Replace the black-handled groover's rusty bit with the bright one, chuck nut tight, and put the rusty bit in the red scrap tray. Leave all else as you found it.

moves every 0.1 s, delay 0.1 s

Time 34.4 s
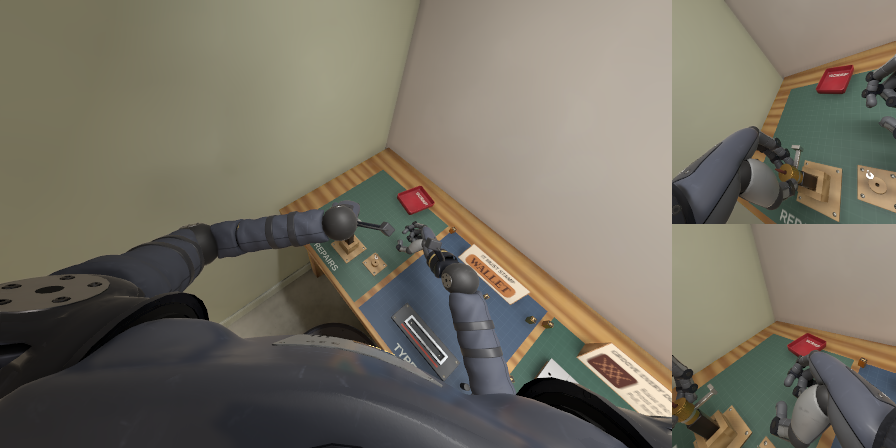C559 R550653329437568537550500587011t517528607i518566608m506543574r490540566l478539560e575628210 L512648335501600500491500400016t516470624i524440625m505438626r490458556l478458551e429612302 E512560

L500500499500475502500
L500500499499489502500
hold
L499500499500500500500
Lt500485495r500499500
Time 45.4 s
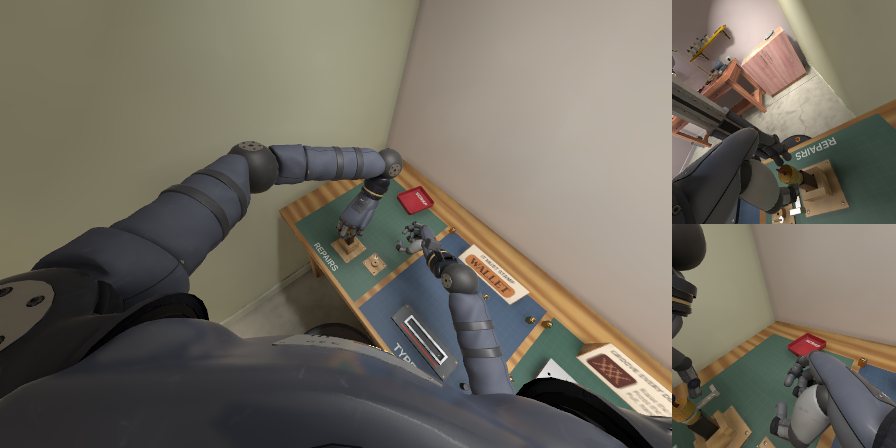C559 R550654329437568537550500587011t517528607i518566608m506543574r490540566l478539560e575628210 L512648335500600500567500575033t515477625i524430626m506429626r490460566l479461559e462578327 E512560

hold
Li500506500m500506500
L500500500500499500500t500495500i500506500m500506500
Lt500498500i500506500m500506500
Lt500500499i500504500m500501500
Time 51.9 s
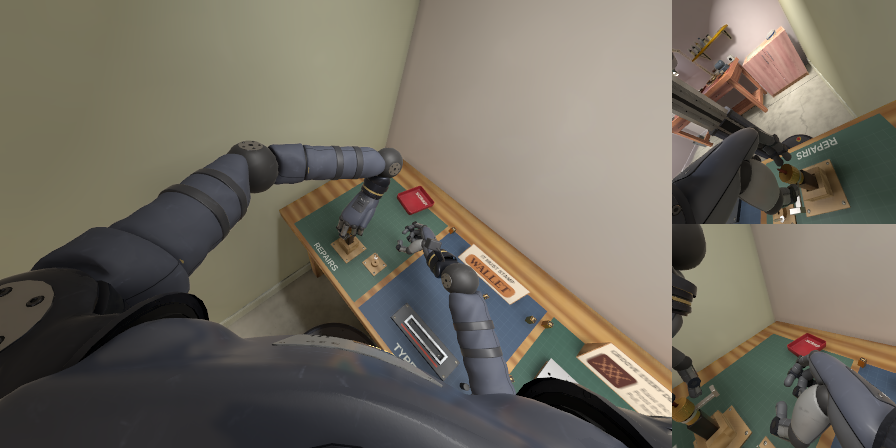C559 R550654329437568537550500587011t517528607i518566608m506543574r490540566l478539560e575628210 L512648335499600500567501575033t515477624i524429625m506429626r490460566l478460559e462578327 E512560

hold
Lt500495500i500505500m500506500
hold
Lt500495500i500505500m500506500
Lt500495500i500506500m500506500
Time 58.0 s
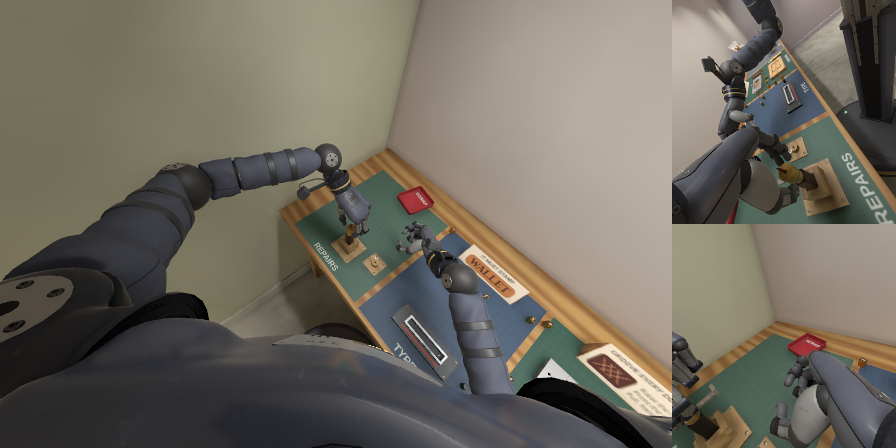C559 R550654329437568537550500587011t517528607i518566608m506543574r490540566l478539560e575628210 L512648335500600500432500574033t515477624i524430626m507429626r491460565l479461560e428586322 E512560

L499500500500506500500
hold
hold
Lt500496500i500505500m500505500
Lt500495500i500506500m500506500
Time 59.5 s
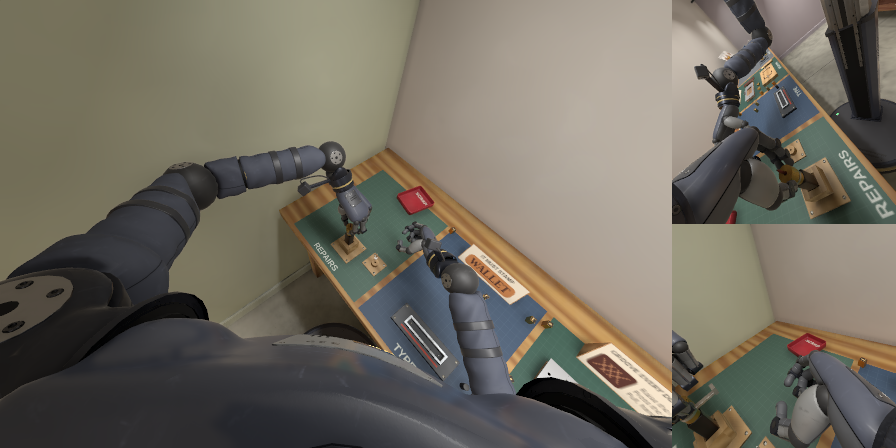C559 R550654329437568537550500587011t517528607i518566608m506543574r490540566l478539560e575628210 L512648335500600500431500573017t515471625i524440625m506439626r490460564l479461558e428587322 E512560

L499500499500450500500t501486496i499507498m500509497r500500497
L500500499500452500500t501484495i499509497m500510496l500500498e472513480
L500500499500454500500r500500497l500500498e481521477
L500500499501456500500l500500498
L500500500501456500500i498508497r500499497l500499498
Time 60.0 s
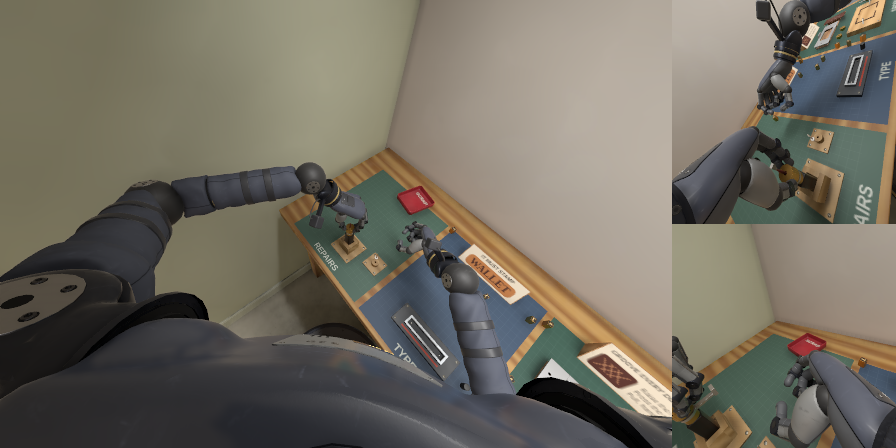C559 R550653329437568537550500587011t517528607i518566608m506543574r490540566l478539560e575628210 L512647335500600499400500493016t516471624i524440625m506438626r490460560l479460555e412591313 E512560

L501499500500453500500
L501499500501449500500l500499498
L500499500501447500500r499499499
L500498501501446501500
L501499501500445501500
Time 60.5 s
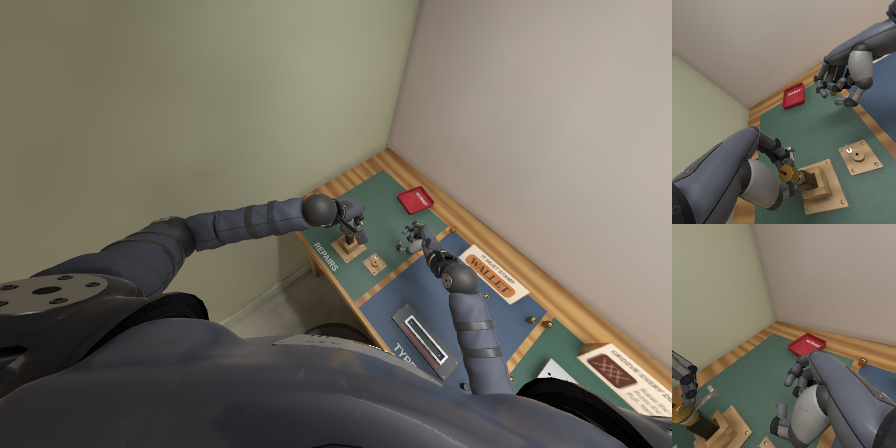C559 R550654329437568537550500587011t517528607i518566608m506543574r490540566l478539560e576628210 L512647335501600499444500417016t516471624i524441625m506439626r490459557l478459552e418607302 E512560

L501500500500447501500r500499499
L500500499500457501500
L500499499500468501500e534509494
L500500499500483502500
hold
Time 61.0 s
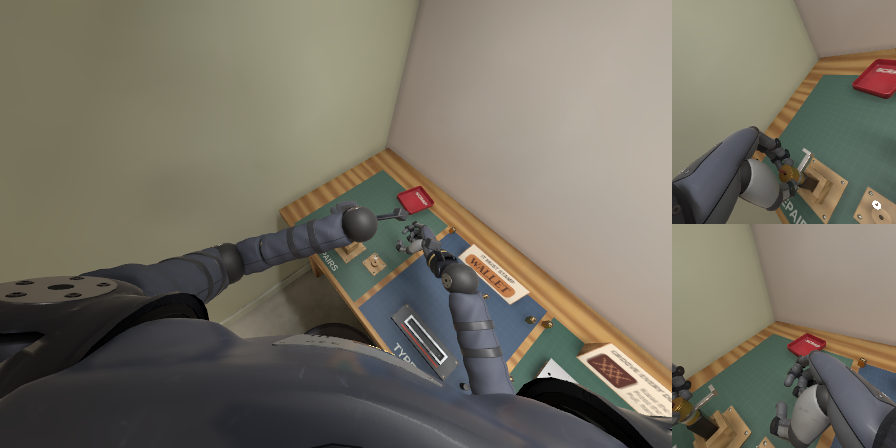C559 R550654329437568537550500587011t517528607i518566608m506543574r490540566l478539560e575628210 L512647335501600500526500403016t515471624i524441625m506439626r490458556l478459551e441619295 E512560

hold
L499500500500500500500
hold
hold
L500499500
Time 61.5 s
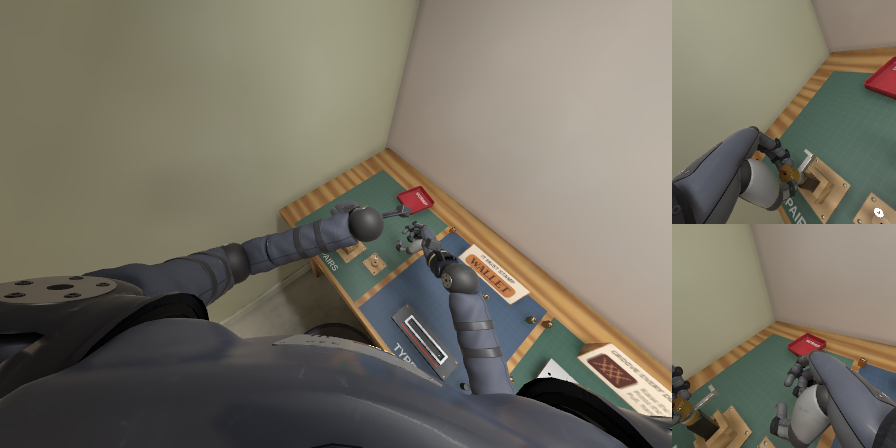C559 R550654329437568537550500587011t517528607i518566608m506543574r490540566l478539560e575628210 L512647335500600500530500405016t515471624i524441625m506439626r490458556l478459551e443619295 E512560

L501497500
L501495501
L500495501
L500495500
L500496500
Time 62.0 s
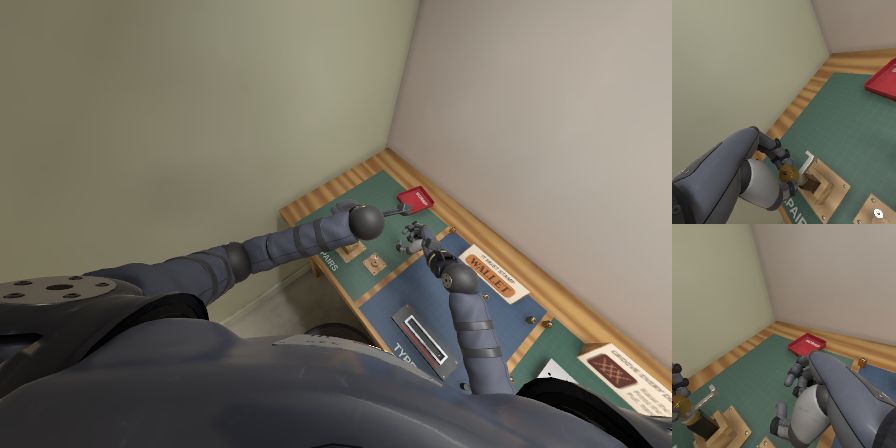C559 R550654329437568537550500587011t517528607i518566608m506543574r490540566l478539560e575628210 L512645335500600500530500405016t515471624i524441625m506439626r490458556l478459551e443618295 E512560

L500497500
hold
hold
hold
L500493500
L500485500
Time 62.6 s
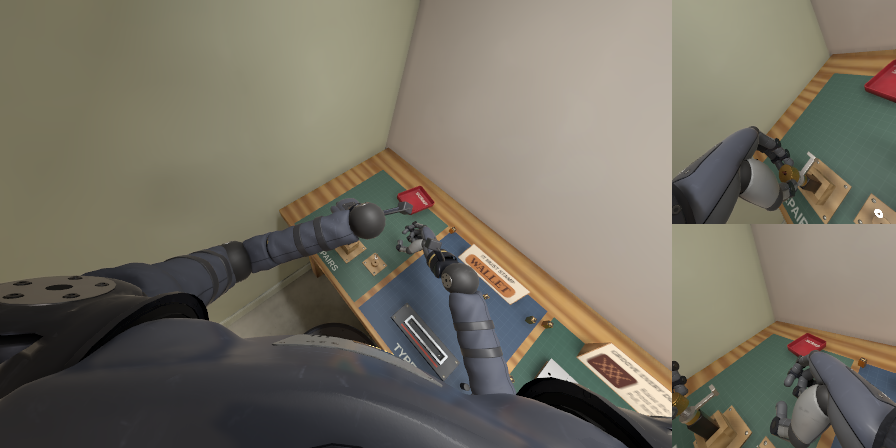C559 R550654329437568537550500587011t517528607i518566608m506543574r490540566l478539560e575628210 L512644335500600500530500405016t515471624i524441625m506439626r490458556l478459551e443618296 E512560

L500480499500502500500
R499500500500499500500 L499479499500506500500e504503496
R492497501500497501500 L496481500500514500500e494503494
R483493502500495501500 L491486502500521500500e476497501
R471489505501491501500 L476493509500525500500t500483495i499507498r500499500e453490505
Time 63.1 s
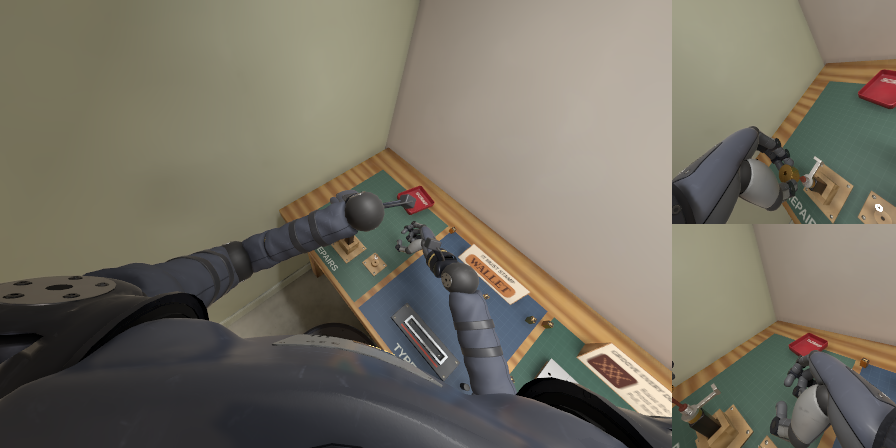C559 R548653330436568535548500588011t517528607i518566608m506543574r490540566l478539560e576628211 L512634335500600500520500402016t515471624i524441625m506439626r490458556l478459551e443618296 E512560

R461487507501488502500 L461499514500527500500
R455486508501486502500 L453502516500526500500
R453486508501486502500 L451503517500524500500
R456490508500488502500 L451503517500523500500
R461496507500491502500 L453502516499523499500
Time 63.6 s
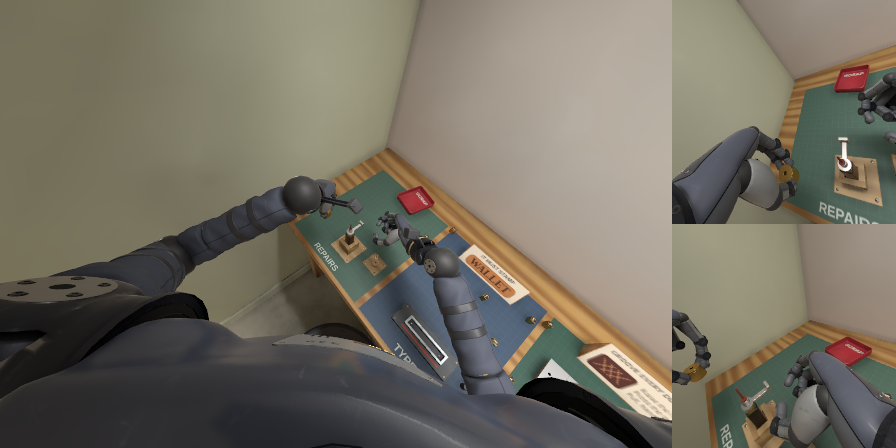C559 R528646332428566521528500596011t517528607i518566608m506543574r490540566l478539560e576629222 L492634342499600500472500404016t515471624i524441625m506439626r490457556l478459551e412609294 E512560

R470503505500495501500e491502515 L457502515499522499500
R480507504e497501509 L462502514500519500500
R486507503e500500506 L472501510501513500500
R490506502501500500500e500500505 L482500507500508499500
R495503501 L492500503500504500500
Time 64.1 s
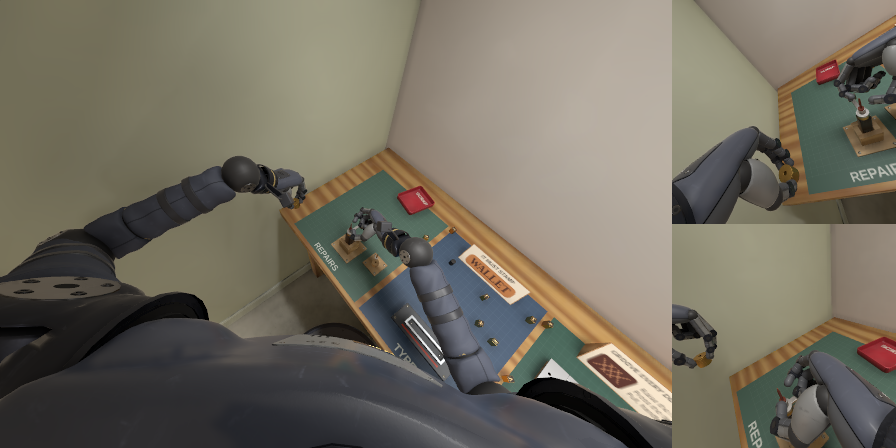C559 R512648335425564515520500598011t517528607i518566608m506543574r490540566l478539560e573630230 L470635350500600500440500420016t515471624i524441625m506439626r490457556l478459551e387591288 E512560

L498500501
hold
hold
R500500499
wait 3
Rt500505500i500495500
hold
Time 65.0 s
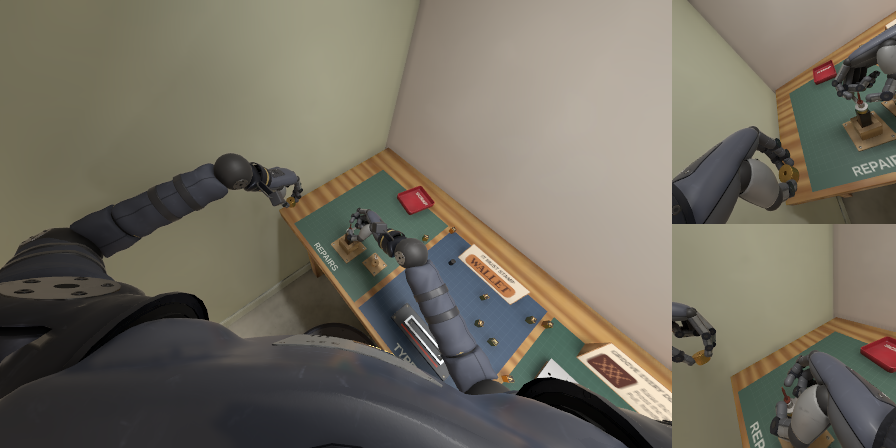C559 R510648335425564515520500598011t517528607i518566608m506543574r490540566l478539560e572630230 L468635351500600500437500423016t515471624i524441625m506439626r490457556l478459551e385589288 E512560

Ri501495500
Ri501495500
Ri501495500
Rt500502500i500495500
Rt500503500i500495500
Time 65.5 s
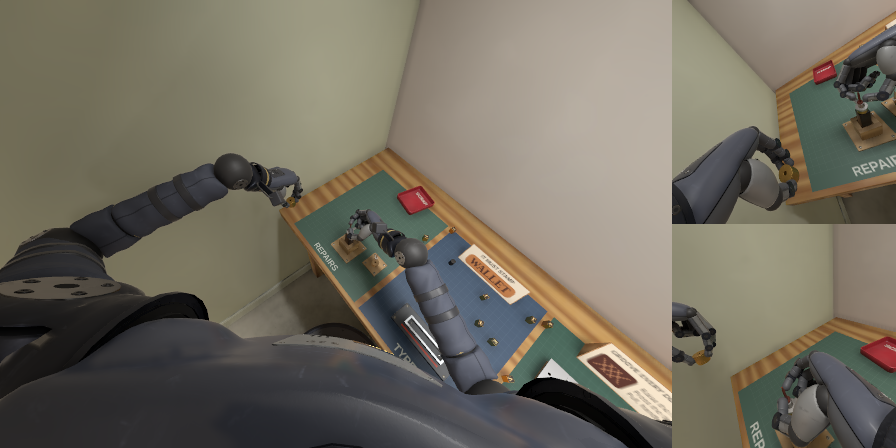C559 R510648335425564515520500598002t517533607i519558608m506543574r490540566l478539560e572630230 L468635351500600500437500423016t515471624i524441625m506439626r490457556l478459551e385589288 E512560

Rt500503499i500495499
Rt501503499i501495499
Rt500503499
Rt500499500i500499500
Rt500501498i500498498m500500498r500500498l501501498
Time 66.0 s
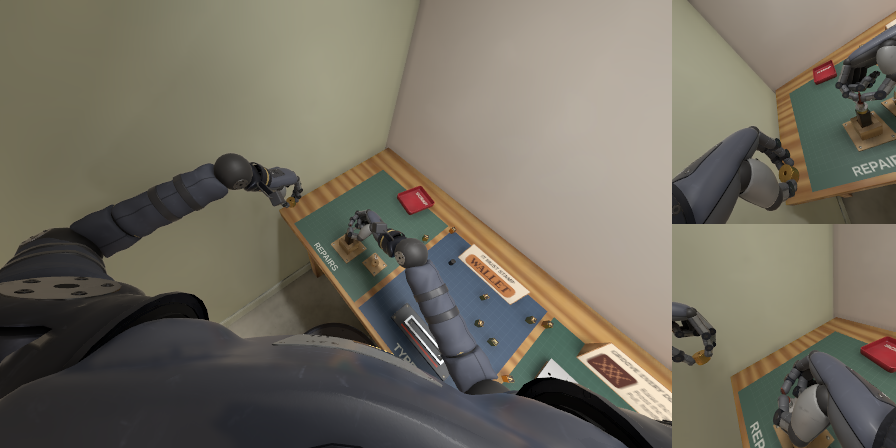C559 R510648335425564515520500598000t517537607i519553608m506543574r490540566l478539560e572630230 L468635351500600500437500423016t515471624i524441625m506439626r490457556l478459551e385589288 E512560

Rt501502498i501497498m500500497r500500497
Rt501504498i501496498m500500497l501500497
Rm500500497r500500497l501500497
Rm500500497r500500497
Rm500500497l500500498
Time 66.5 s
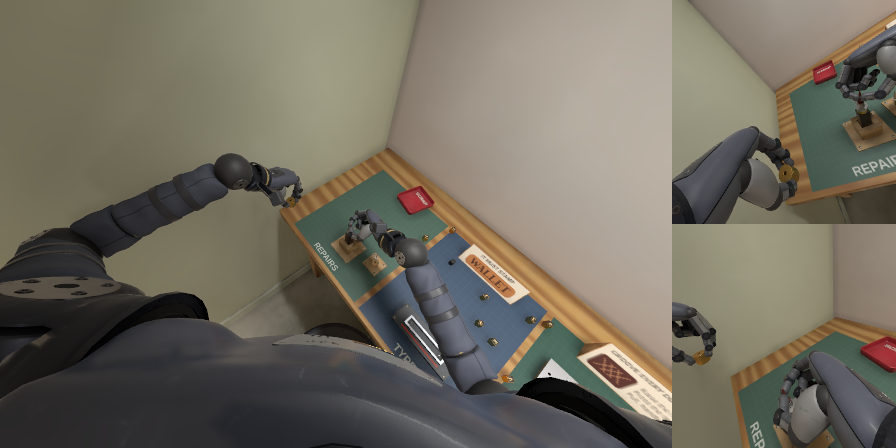C559 R510648335425564515520500598000t518537606i520552608m506543570r490540562l479539556e572630230 L468635351500600500437500423016t515471624i524441625m506439626r490457556l478459551e385589288 E512560

Rm500500497r500500497l500500498
Rm500500497l500500498
Lt502483495
Rm500501498r500501498l500501498
hold
hold
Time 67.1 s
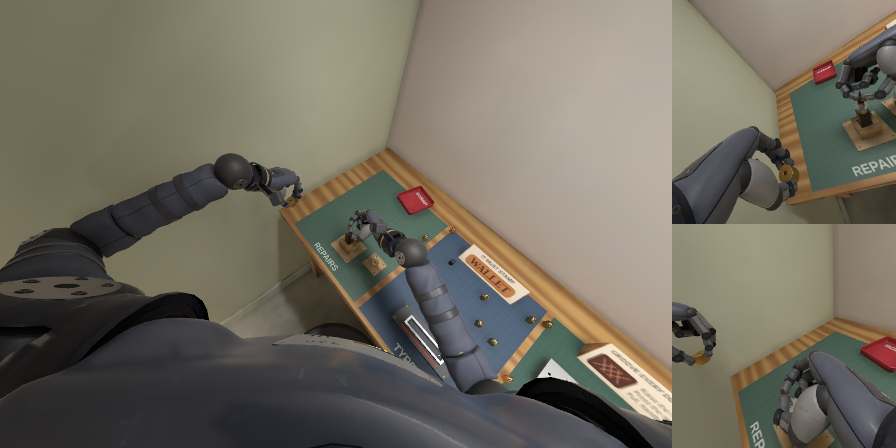C559 R510648335425564515520500598000t518537606i520552608m506544566r490540559l479540553e572630230 L468635351500600500437500423016t515471624i524441625m506439626r490457556l478459551e385589288 E512560

Rm500500499r500502499l500501500
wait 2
R500494499
R501488499e507498504
R501484500
R504481503499500499500
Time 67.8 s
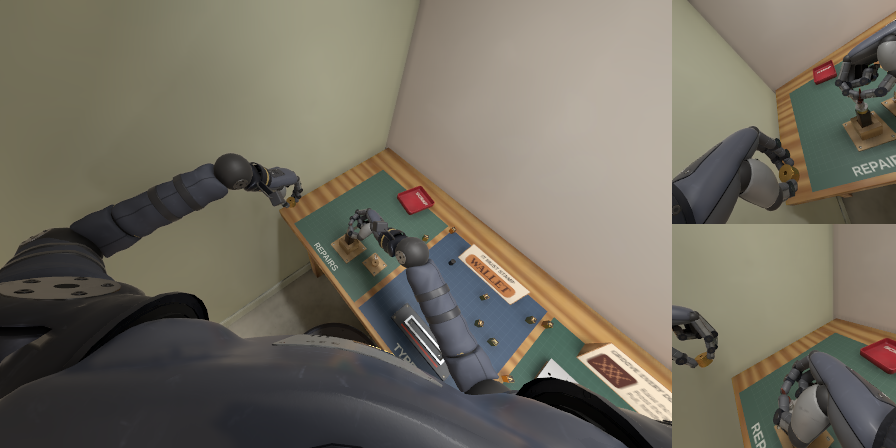C559 R511646335425564515520500598000t518537606i520552608m506544565r490542557l478541552e574630231 L468635351500600500437500423016t515471624i524441625m506439626r490457556l478459551e385589288 E512560

R515481512499499495500
R527484521499499491500
R536492528498499488500
R540499531497499487500 L501500500500501500500
R541501531497499487500 L500500500
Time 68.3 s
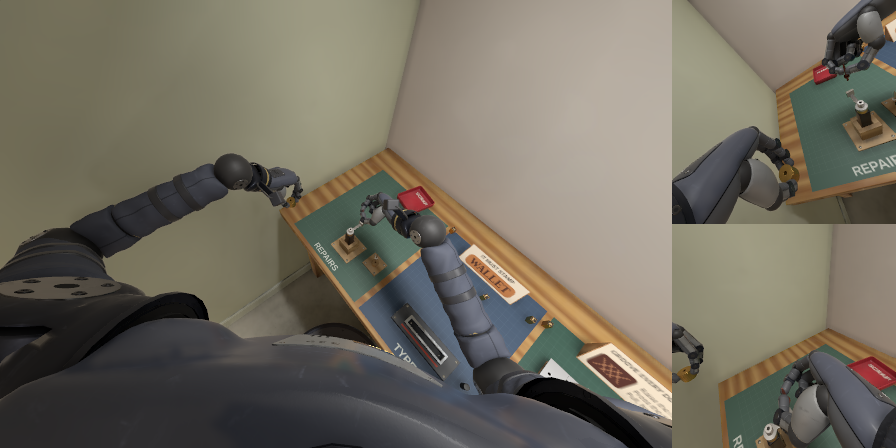C559 R521638343433573513518499598000t518537606i520552608m506544565r490542557l478541552e580627242 L468635351500600500437500423016t515471624i524441625m506439626r490457556l478459551e385589288 E512560

R540501531498499486500
R540502531498500486500
R540502531498500486500
R541502531498499486500
R541502531498499486500
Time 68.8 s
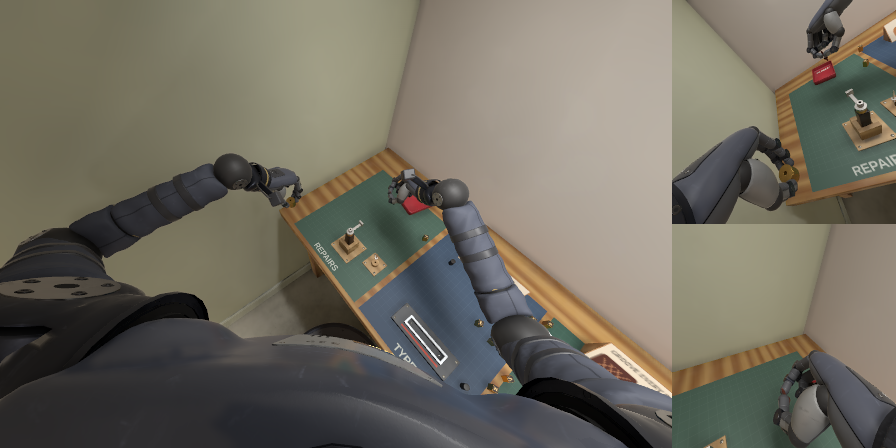C559 R544640360454588508517500599000t518537606i520552608m506544565r490542557l478541552e590619259 L468635351500600500436500423016t515471624i524441625m506439626r490457556l478459551e385589288 E512560

R540502531498499486500
R539504530498499486500
R537512529498500485500
R533522527498500485500
R525534521498499485500
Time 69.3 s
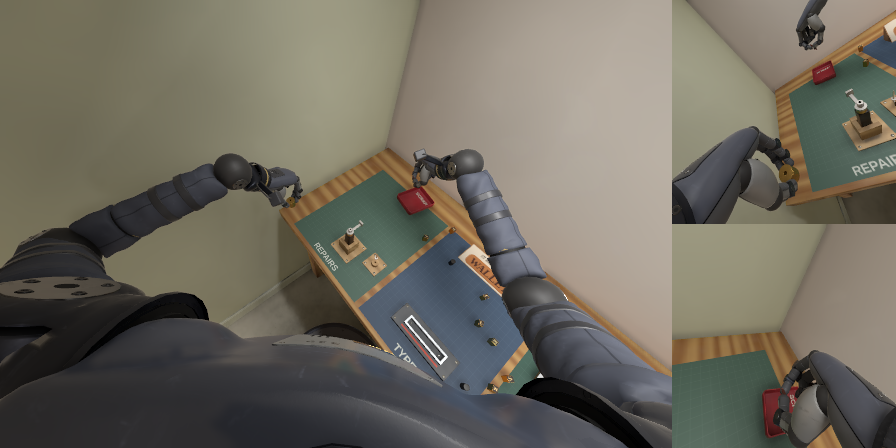C559 R567644377479598503515500599000t518537606i520552608m506544565r490542557l478541552e593608274 L468635351500600500436500423016t515471624i524441625m506439626r490457556l478459551e385589288 E512560

R518542515499499486500
R512543510499500488500
R508539507499500490500
R504529505499499492500e489495510
R502519503500499495500e494495507
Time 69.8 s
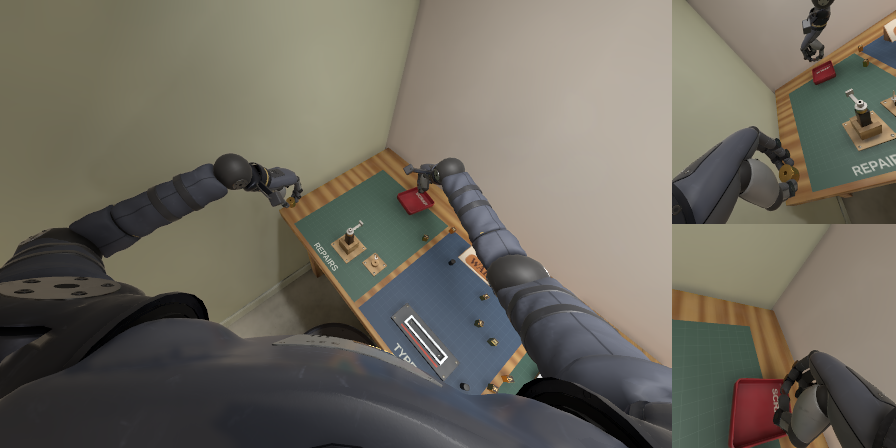C559 R578664385502600499514501599000t518537606i520552608m506544565r490542557l478541552e585604283 L468635351500600500436500423016t515471624i524441625m506439626r490457556l478459551e385589288 E512560

R501509501
hold
hold
R500499500
hold
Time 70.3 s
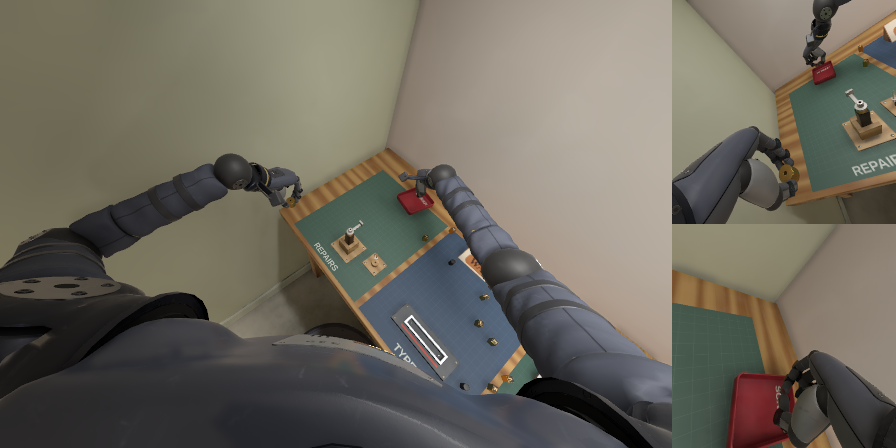C559 R579669386507600499513500599000t518537606i520552608m506544565r490542557l478541552e584603285 L468635351500600500436500423016t515471624i524441625m506439626r490457556l478459551e385589288 E512560

hold
hold
R500509499
R500518499
R500521499
R500519500
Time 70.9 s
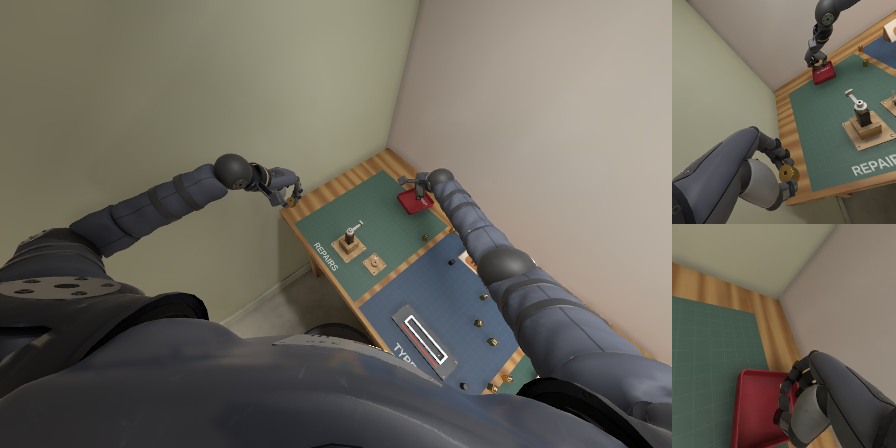C559 R579674386507600499513500599000t518537606i520552608m506544565r490542557l478541552e582603286 L468635351500600500436500423016t515471624i524441625m506439626r490457556l478459551e385589288 E512560

R500515500
R500510500
R500505499
Lt500483495
hold
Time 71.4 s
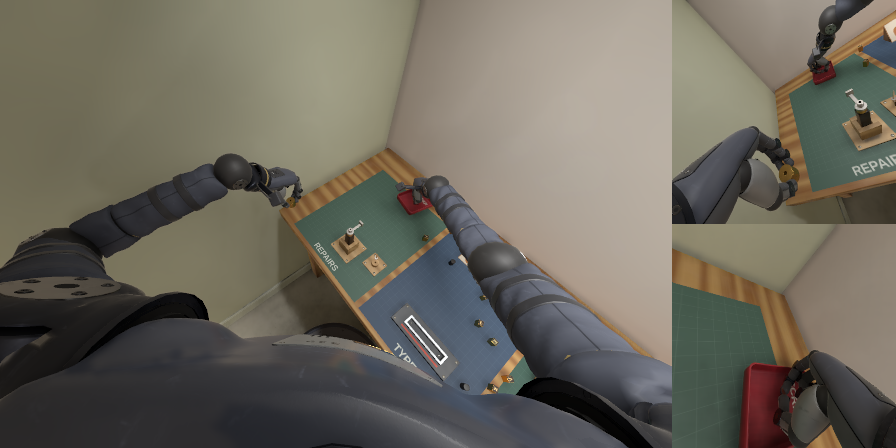C559 R579680386507600499513500599000t518537606i520552608m506544565r490542557l478541552e578602288 L468635351500600500436500423016t515471624i524441625m506439626r490457556l478459551e385589288 E512560

hold
R500500500t501502499
Rt500501500i500499500
Rt500499500i500501500
R500500500500501500500t500498500i500502500
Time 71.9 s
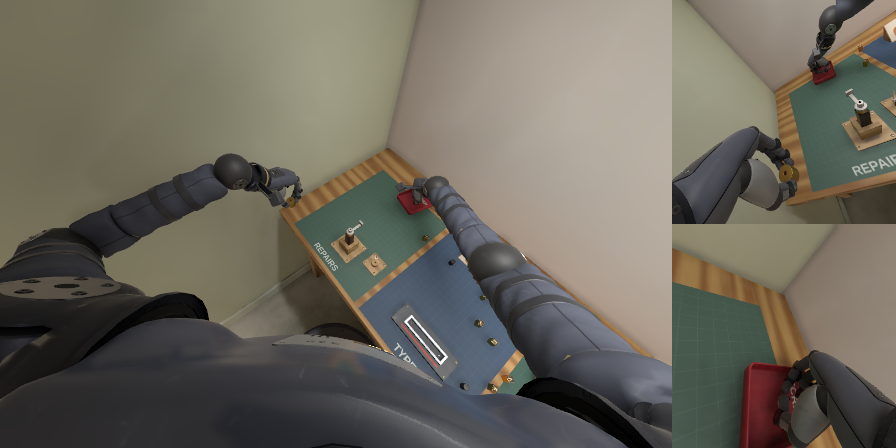C559 R579680386507600499513500599000t518536606i519552608m506544565r490542557l478541552e577602288 L468635351500600500436500423016t515471624i524441625m506439626r490457556l478459551e385589288 E512560

Rt500496500i500504500
R500499500t500495500i500504500
R500493500t500491502i499512500m500499504r500499504l501498502
R500486500501501501500t500496501i498510500m500500506l500499504
R501479499501501503500t500498500m500499507
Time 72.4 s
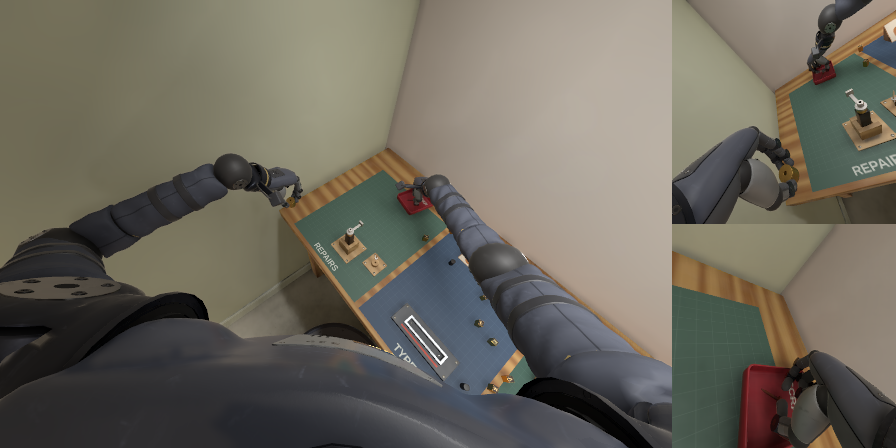C559 R579678386507600499514500599009t517529607i519561608m506544566r490542559l479540553e578603287 L468635351500600500436500423016t515471624i524441625m506439626r490457556l478459551e385589287 E512560

R501473498502502504500m500500506r500500502l500500503
R498467492503504507500r500500502
R494464483504506510500l500500502
R489472470506508514500r500500502l500500502e525519461
R484484459507509516500m500500501r500500502
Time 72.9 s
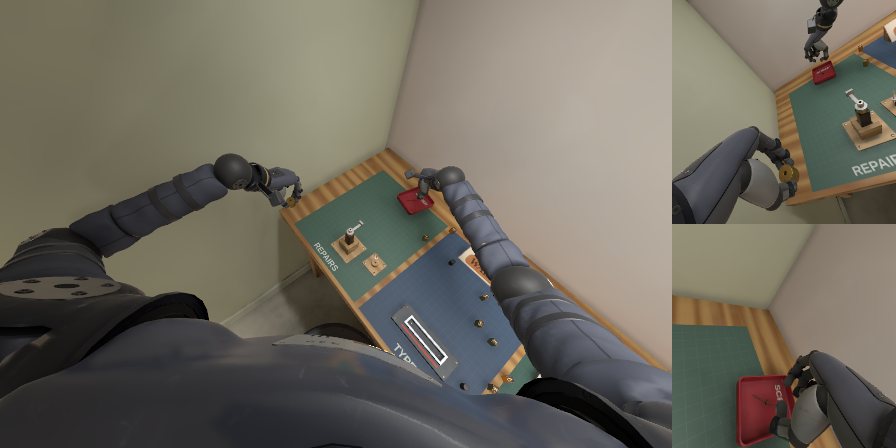C559 R577662381494600506522496597011t518528606i517566608m506543574r490541563l478540558e588607277 L468635351500600500436500423016t515471624i524441625m506439626r490457556l478459551e385589287 E512560

R481495453507510517500
R480499452507510517500r500500502
R479502453507509517500r500499501l501499501
R477502454507509516500
R476502454506509516500r500499501
